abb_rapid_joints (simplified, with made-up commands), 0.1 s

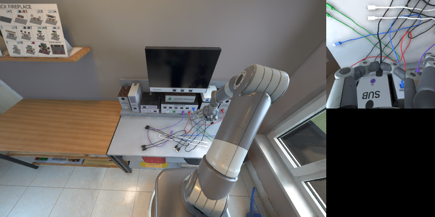R joints 34 36 11 106 -21 41 -100, 562 -234 172, 7 -2 -100, 31 95 0, 0, tips 0 -14 158, 30 116 164, 0 8 160, -30 116 164. Torso joints 812. Base. Camera 19 153 921, 68 -3 -74, -4 -100 0
MoveAbsJ [34.1,36.0,10.9,105.7,-20.5,40.7,-100.1], v10, fine, tool0;
g_MoveTo 0.0;
Set_thumb [0.0,-13.8,158.1];
Set_index [30.3,116.5,163.7];
Set_middle [0.0,8.3,160.5];
Set_ring [-30.3,116.3,164.0];
Set_torso [812.2];
Set_base [0.0,0.0,0.0];

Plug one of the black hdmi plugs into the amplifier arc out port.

MoveAbsJ [29.9,35.7,12.4,106.7,-21.9,40.9,-99.1], v400, fine, tool0;
Set_thumb [0.0,-11.0,156.6];
Set_index [30.3,116.3,163.8];
Set_middle [0.0,3.2,157.2];
Set_ring [-30.3,116.3,163.3];
Set_base [-0.1,0.0,0.0];
